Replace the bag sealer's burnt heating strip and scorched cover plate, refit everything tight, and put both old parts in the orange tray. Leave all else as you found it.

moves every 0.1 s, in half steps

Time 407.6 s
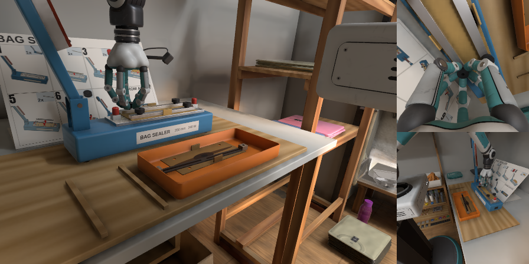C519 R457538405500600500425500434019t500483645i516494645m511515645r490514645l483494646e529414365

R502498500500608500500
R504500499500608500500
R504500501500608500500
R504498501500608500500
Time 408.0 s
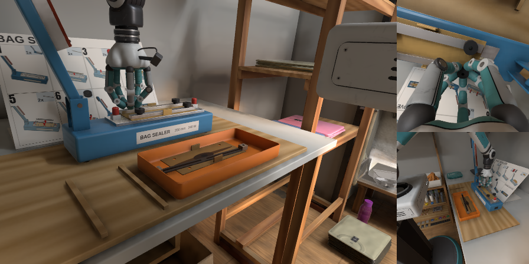C519 R457538405500600500400500507019t500483645i516494645m511514645r490514645l483495645e529414365

R502498500500606500500
R502498500500606500500
R504498499500608500500
R504500499500608500500
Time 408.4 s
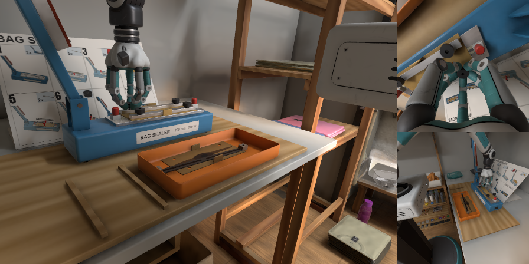C519 R457538405501600500435500576019t500483645i516494645m511514645r490514645l483495645e529414366

R502500501500608500500
R502498501500608500500
R504498499500608502500i490504495m490490492r506489493l512505493
R504498499502608500500
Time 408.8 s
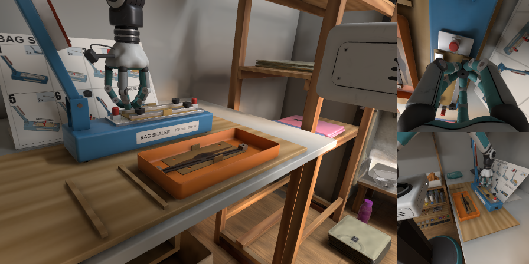C519 R457538405500600500509500600019t500483645i516494645m511514645r490514645l483495645e529414366

R502498501502608500500
R502500500500608500500
R504498499500608502500
R504498501500608500500
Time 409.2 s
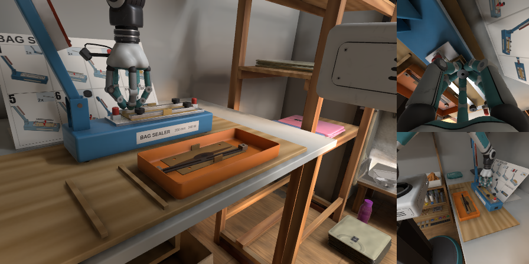C519 R457538405500600500577500563019t500483645i516495645m510514645r490514645l484494645e529414366

R504500499500608500500t500508496i491503495m491490493r506490494l511505493
R504498499500608500500t500503499i496502498m496496498r503496498l505502498
R504498499500608500500t500499500i501500500m500500501r500501500l500500501
R502500500500580500500m500501500l499500500
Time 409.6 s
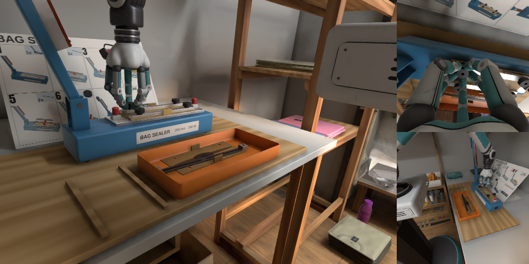C519 R457538405500600500599500489020t500482646i517494646m511515646r489514646l483494646e529414366

R502500500500536500500r499500500
R504500499500482500500t500499500i501500500m500501499r499500500l499500499
R504498499500430500500t500498500i502499500m501502500r499501500l498499500
R504498499500400500500t500494500i506498500m503504500r497505500l495499500
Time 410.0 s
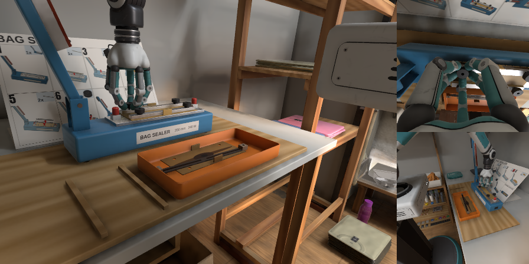C519 R457538405500600500600500496023t500480646i519494646m511516645r488515646l481493646e529414366

R502498500500392500500t500494500i507497500r497505500l494499500
R502498500500392500500i505498501m503503501r497504501
R502496501500392502500t500498501m502502501r498503501
R502496501500394502500l499500501
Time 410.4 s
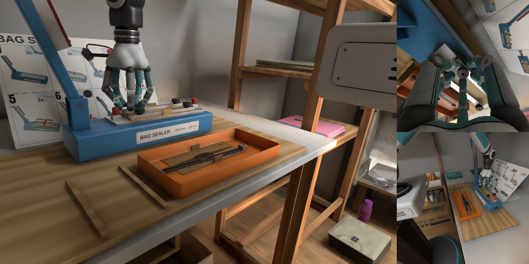C519 R457538405500600500573500569034t500474646i525492646m515520646r485520646l476492646e529414366

R504496499500394500500
R504498499500392500500
R502498500500392500500
R502498500500392500500
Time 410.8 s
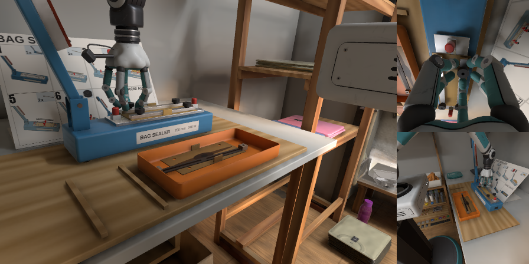C519 R457538405500600500502500600035t500474647i525492647m515520646r485521647l475492647e529414365

R504498499500392500500
R504496499500392500500
R502496500500392500500
R502498500500392500500
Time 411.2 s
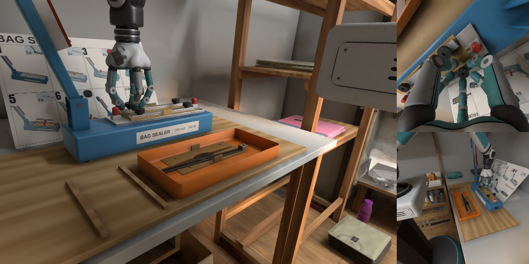C519 R457538405500600500430500571035t500474647i525492647m515520646r485521647l475492647e529414365

R504498499500394500500
R504498499500394500500
R502496500500392500500
R502498501500392500500
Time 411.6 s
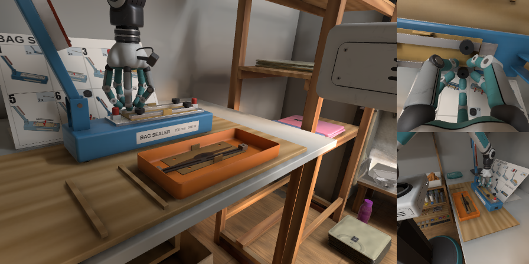C519 R457538405500600500400500501035t500474647i525492647m515520646r485521647l475492647e529413365

R504498501500392500500
R504498499500392500500
R502496500500392500500
R502496500500394500500
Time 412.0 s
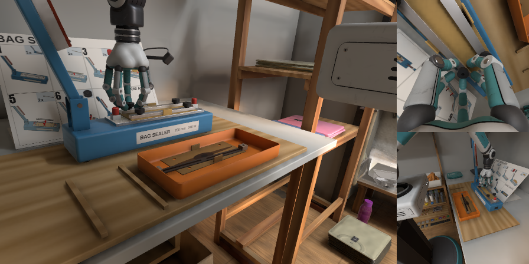C519 R457538405500600500430500429035t500474647i525492647m515520646r485521647l475492647e529414366

R504498499500394500500
R504498499500392500500
R504496499500392500500
R502496500500392500500
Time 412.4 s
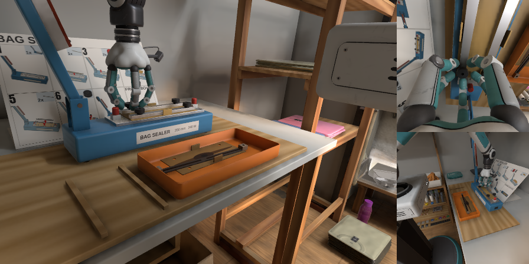C519 R457538405500600500501500400035t500474647i525492647m515520646r485521647l475492647e529414366

R502498500500392500500t500503500i497501500m498498500r502498500l503501500
R504498499500392500500t500505500i494502500m497496500r504495500l505502500
R504498499500406502500t500506500i495502500r503496500l505502500
R502496500500446502500t500506500i495502500m497496500r503496500l505502500
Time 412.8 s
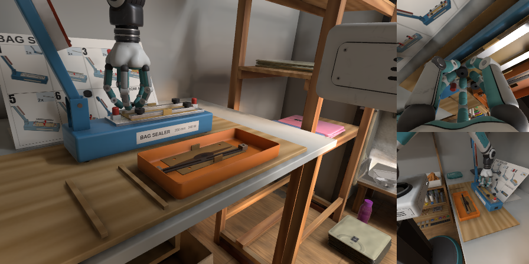C519 R457538405500600500570500428027t500478647i521493647m513518647r487518647l479493647e529413365

R502498500500482500500t500505500i495502500m497496500r503496500l505502500
Rt500501499i499500499m499499499r501499499l502500499
R504498499t500504498i494502497m497496497r503495497l506502497
R504498499500514500500t500508495i489503493m494492494r506491493l511503493
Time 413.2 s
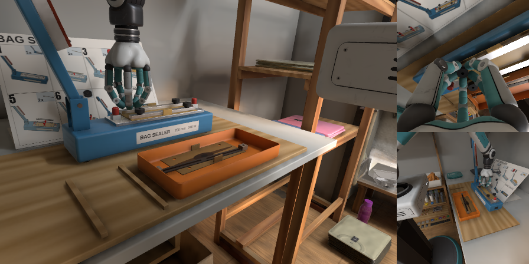C519 R457538405500600500575500434022t500481647i518494646m511515646r489515646l482494647e529414365

R504498501500554500500t500511494i486505492m492489493r508489492l514504492
R504496499500590500500
R504496499500606500500t500509495m493491494r507490494
R504496499500608500500
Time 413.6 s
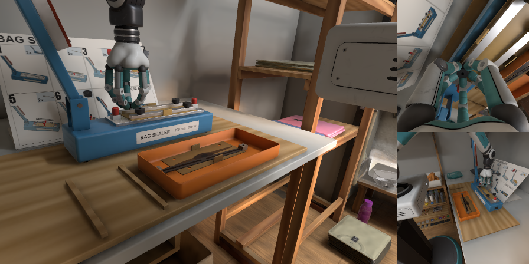C519 R457538405500600500530500404018t500483646i517494645m510513645r490514645l483495646e529414365

R504496501500608500500l513502493
R504496501500608500500l514502493
R504496499500608500500
R504496499500608500500
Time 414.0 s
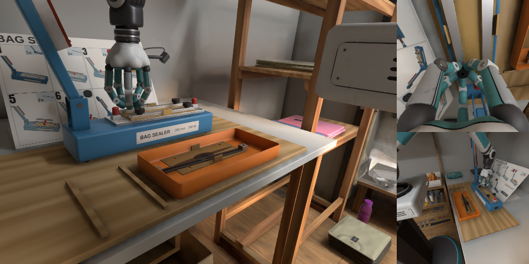C519 R457538404500600500452500412018t500483646i517495645m510513645r489514645l483495646e529414366

R504496501500608500500
R504496501500608500500
R504496501502608500500
R504496499500608500500
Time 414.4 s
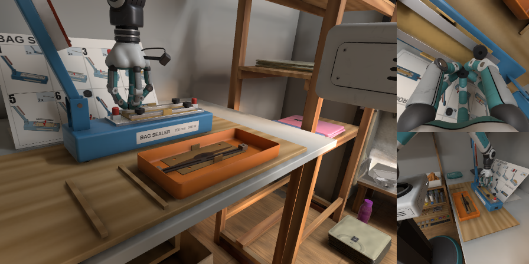C519 R457538405500600500404500472019t500483646i517495645m510514645r490515645l483496646e529414365

R504496499500608500500
R504496501500608500500i488503494m492491494l514501493
R504496501500608500500
R504496501500608500500
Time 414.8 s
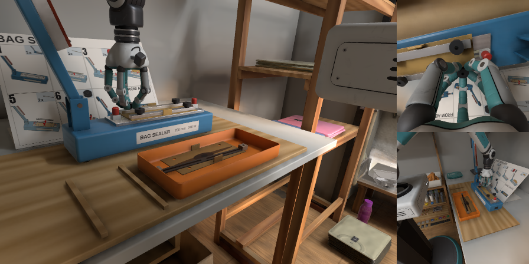C519 R457538405500600500413500549019t500483646i517495646m510514645r490514645l483495646e529414365

R504496499500608500500
R504496499500608500500
R504496499500608500500
R504496499500608500500
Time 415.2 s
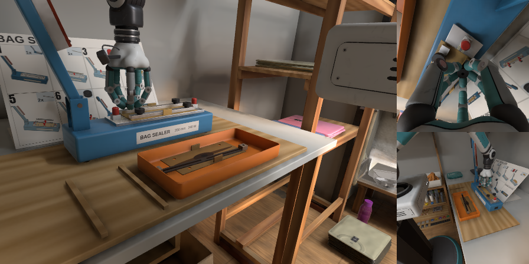C519 R457538405500600500475500597019t500483646i517494646m510514645r490514645l483495646e529414366

R504496499500608500500
R504496499500608500500
R504496499500608500500t500506497i491503495m494493495r505493496l510500495
R504496499500608500500t500502499i497501499m498498499r501498499l503500499
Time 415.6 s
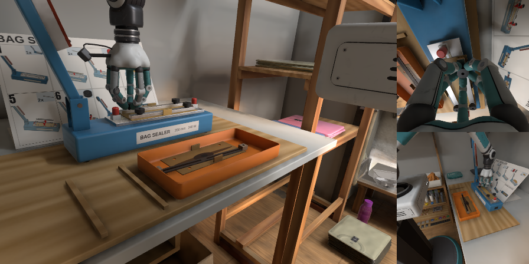C519 R457538405500600500551500586019t500483646i517494646m510514645r490514645l483495646e529414366

R504496499500602500500t500499500i501500500m500501500r500501500l499500500
R504496499500564500500m500501500r499501500
R504496499500516500500m500501500
R504498499500460500500t500500499i501500500m500501500r499501500l499499500
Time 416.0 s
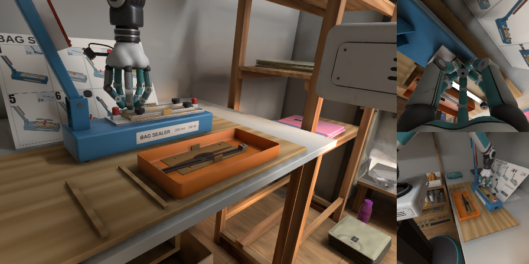C519 R457538405500600500584500554022t500481646i519494646m512515646r489516646l482495646e529414366

R504498499500416500500t500497500i503499500m502503500r498503500l497498500
R504498499500396500500t500494500i505498499m503505500r497505500l494498500
R502498500500392500500t500493500i505498500r497504501l495498500
R502498500500392502500t500496500m502504501r497503501
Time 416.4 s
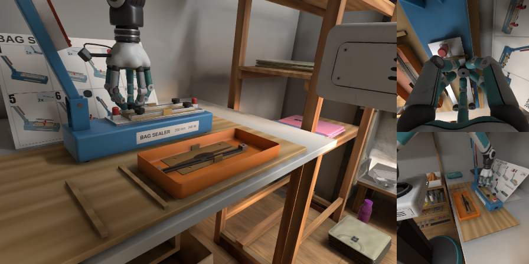C519 R457538405501600500531500595032t500475646i523492646m514519646r487519646l477493646e529414365

R502498500500392500500
R504496501500392500500m501501501
R502496501498392500500l499499500
R502498500498392500500
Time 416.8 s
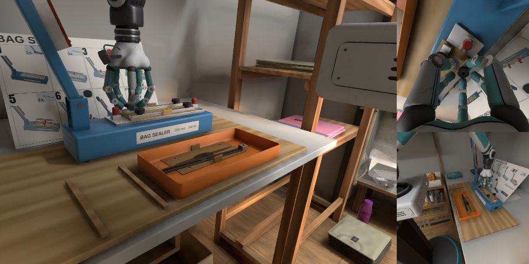C519 R457538405500600500454500589036t500474646i525492646m515521647r485521646l476492646e529414366

R502498500500392500500
R504498499500392500500
R504498499500392500500
R504498499500392500500
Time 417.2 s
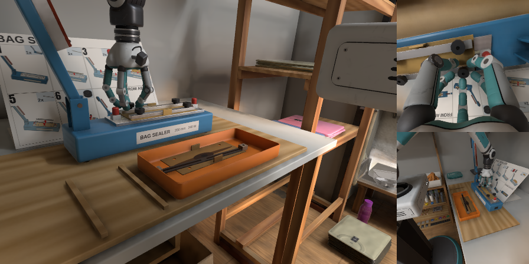C519 R457538405500600500404500529036t500474646i525492646m515521647r485521646l475492646e529414366

R502498500500392500500
R502496500500392500500
R502498500500392500500
R504498499500392500500
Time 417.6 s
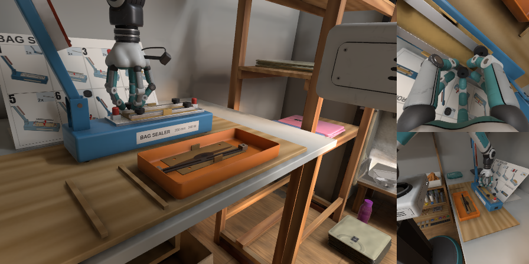C519 R457538405500600500413500452036t500474646i525492646m515521647r485521646l475492646e529414365

R504498499500392500500
R502496500498392500500
R502498500498392500500
R504498501500392502500
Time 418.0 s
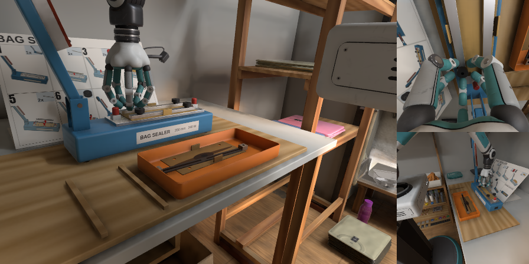C519 R457538404500600500474500404036t500474646i525492646m515521647r485521646l475492646e529414366

R504498501500392502500
R502496500500392500500i499500500m499499500r501499500
R502498500500392500500t500504500i496501500m497496500r503496500l504501500
R502498500500396500500t500507500i493502500l507502500
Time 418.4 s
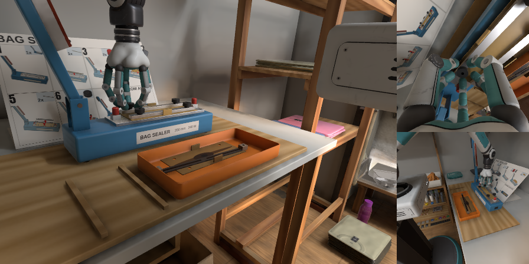C519 R457538405500600500551500414034t500474646i524492646m514520647r486520647l476492646e529414366

R504498499500430500500t500510500i496502500m497496500r503496500l509503500
Rt500504500i496502500m497495500r503496500l504502500
R504498499500530502500t500502500i495502500m497496500r503496500l504502500
R504498499500578500500t500503498i496501498m497496498r502497498l504501498
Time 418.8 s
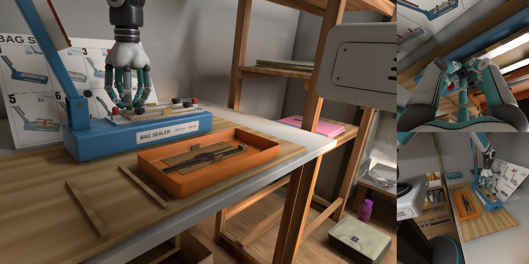C519 R457538405500600500568500427022t500481647i519494647m511515647r489516647l482494647e529413365

R504498499500602500500t500507496i491503495m495493494r505493495l510502495
R502498501500608500500t500511494i487505491m492489491r507488491l515504491
R504496501500608500500
R504496501500608500500i488504493m493491494r506489493l514503492
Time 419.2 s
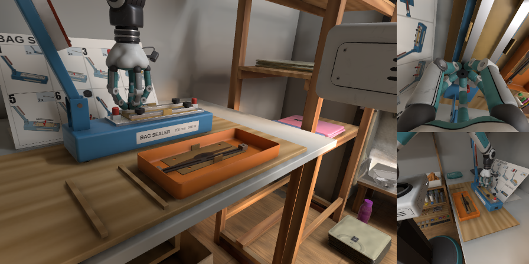C519 R457538404500600500498500400019t500482646i517494645m510513645r490515645l483495646e529414366

R504496499500608500500i489504494l514502492
R504496499500608500500
R504496501500608500500
R504496501500608500500
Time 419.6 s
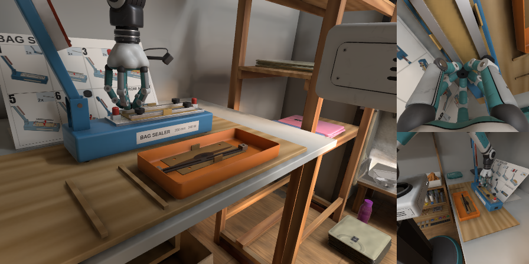C519 R457538404500600500427500431019t500483645i517495645m510514645r490515646l483495646e529414366

R504496501500608500500
R504496501500608500500i489504494r506488493l514501492
R504496501500608500500
R504496501500606500500
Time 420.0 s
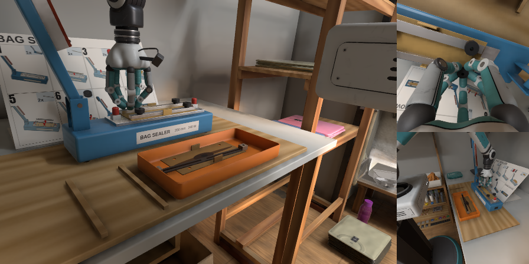C519 R457538405500600500400500504019t500483645i517495645m510514645r490515646l483495645e529414366

R504496499500606500500
R504496499500608500500
R504496501500608500500
R506496501500608500500
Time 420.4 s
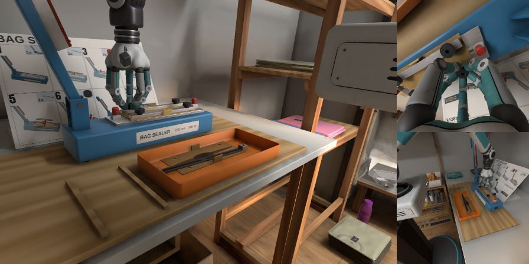C519 R457538405500600500432500574019t500483645i517495645m510514645r490515645l483495645e529414366

R506496501500608500500
R506496499500608500500
R506496499500608500500i488505493l514500493
R504496499500608500500
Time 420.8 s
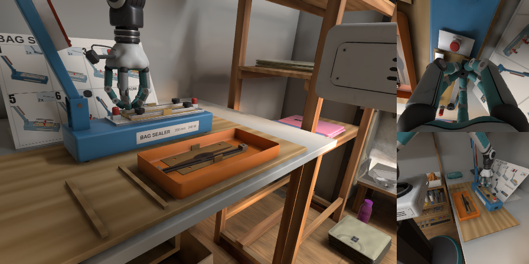C519 R457538405500600500505500600019t500483646i517495646m510514645r490515645l484495645e529414365

R504496499500608500500
R506496499500608500500
R506496499500608500500
R504496499500608500500
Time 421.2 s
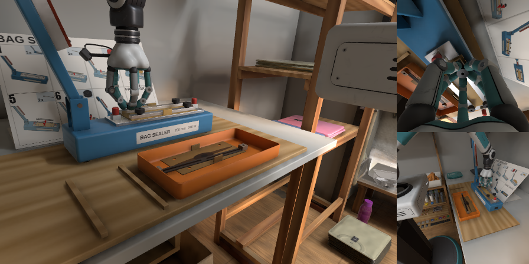C519 R457538405500600500575500566019t500482646i517495645m510513645r490514645l484494646e529414366

R504496499500608500500
R504496499500608500500t500505498i494503497m497496498r503494497l507501497
R504496499500606500500t500501500i500500501m501500500r501500500l501500500
R504496499500586500500t500499500i501500500r500501500l499500500
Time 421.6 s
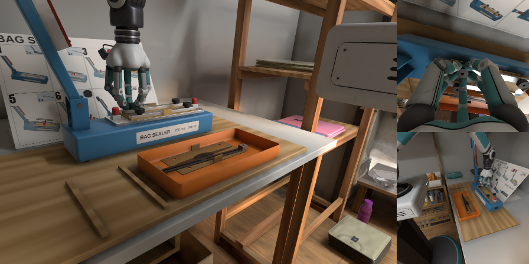C519 R457538405500600500600500493020t500482646i518494646m510514646r490515646l483494646e529414366

R504496499500546500500m500501500
R504496499500514500500t500499499i501500499m500501499r499500499l500499499
Rt500499499i501500499r499501499l500499499
R502498500t500496499i505499499m503504500r497504500l496498499
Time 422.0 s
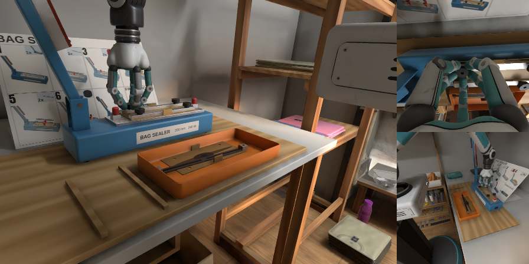C519 R457538405500600500596500473023t500479646i519494646m511515645r489516645l481494646e529414366

Rt500494500i505499500m504505501r496504501l494498500
Rt500495501m504505501r497504501
R502498500500480500500i502499501m502504501r498502501
R504498499500438500500i501499501l499500501
